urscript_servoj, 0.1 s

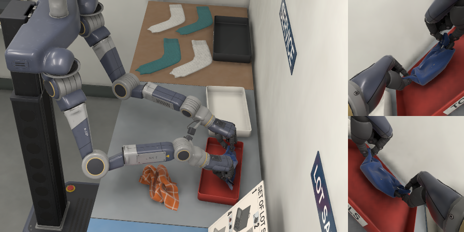R joints 43 40 -61 70 26 -34 2, 674 -244 861, 37 -4 -93, 91 21 35, 0, tips 16 39 122, 17 55 123, 6 45 63, -10 43 56, -22 42 51. L joints -32 45 9 46 -25 -34 17, 690 -82 862, 37 -3 -93, -89 29 -36, 0, tips 15 -36 125, 17 -51 125, 6 -45 63, -10 -43 56, -22 -42 51. Torso joints 605. Base. Camera 508 -1517 2175, -3 78 -63, 100 7 4
servoj([0.7497, 0.7035, -1.0664, 1.2227, 0.4529, -0.5987, 0.0436]) # right
rq_move(255) # right
set_thumb([0.016, 0.039, 0.122]) # right
set_index([0.017, 0.055, 0.123]) # right
set_middle([0.006, 0.045, 0.063]) # right
set_ring([-0.010, 0.043, 0.056]) # right
set_little([-0.022, 0.042, 0.051]) # right
servoj([-0.5617, 0.7767, 0.1495, 0.7981, -0.4379, -0.5864, 0.3003]) # left
rq_move(255) # left
set_thumb([0.015, -0.036, 0.125]) # left
set_index([0.017, -0.051, 0.125]) # left
set_middle([0.006, -0.045, 0.063]) # left
set_ring([-0.010, -0.043, 0.056]) # left
set_little([-0.022, -0.042, 0.051]) # left
set_torso([0.605])
set_base([0.000, 0.000, 0.0000])

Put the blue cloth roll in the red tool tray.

servoj([0.7800, 0.6835, -1.1087, 1.2301, 0.4541, -0.6093, 0.0513]) # right
rq_move(254) # right
set_thumb([0.017, 0.049, 0.119]) # right
set_index([0.019, 0.046, 0.120]) # right
set_middle([0.006, 0.044, 0.063]) # right
set_little([-0.021, 0.041, 0.051]) # right
servoj([-0.5703, 0.7427, 0.1524, 0.8129, -0.4238, -0.6023, 0.2993]) # left
set_thumb([0.017, -0.056, 0.118]) # left
set_index([0.021, -0.031, 0.116]) # left
set_middle([0.006, -0.045, 0.062]) # left
set_little([-0.021, -0.042, 0.051]) # left
set_base([0.000, 0.000, 0.0001])
